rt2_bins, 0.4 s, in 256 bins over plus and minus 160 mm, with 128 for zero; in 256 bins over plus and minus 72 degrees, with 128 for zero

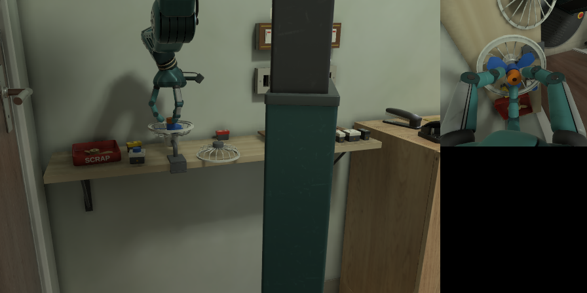R 277 -408 114, -1 12 -99, 23 97 12, 36, tips 0 -26 152, 22 13 152, -23 13 152. Base. Camera -126 700 365, 21 -94 -28, -98 -21 -1

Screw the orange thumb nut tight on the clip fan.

0 128 128 128 128 128 128 207 128 132 128 126 126 128 131 126 128 128 128 128
